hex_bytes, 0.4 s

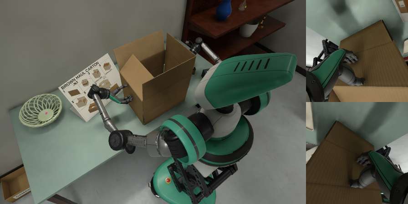R 183 878 987, -82 0 -57, 15 96 -22, 66, tips 16 6 124, 21 87 125, 4 87 125, -13 88 122, -27 88 110. L -156 881 744, 82 1 58, -19 -94 28, 66, tips 15 -5 124, 21 -86 125, 4 -86 125, -13 -90 121, -27 -91 109. Base. Camera 1104, 0 80 60, 100 -1 0

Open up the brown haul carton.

8195BC6605D85751B77F67FD8368058037B68067FF7CA7FC8007C38008017F580180080080080080080048480E8088077FE7F18007FC7EF804800800800800800800800800800
